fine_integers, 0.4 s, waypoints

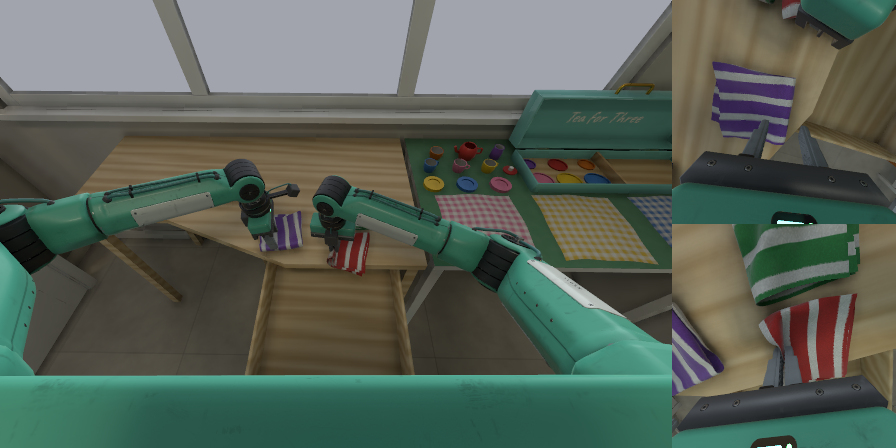R 544 5 755, 1 -2 -100, -15 -99 2, 4. L 547 169 801, 1 -11 -99, -99 -13 0, 44. Base. Head 0 52. Camera 130 1 1395, 61 0 -79, 0 -100 0
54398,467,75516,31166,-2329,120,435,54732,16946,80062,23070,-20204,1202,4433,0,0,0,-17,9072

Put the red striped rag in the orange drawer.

54383,455,75673,31163,-2335,111,0,54749,16945,80051,23071,-20202,1199,4433,3,-2,-1,-18,9072
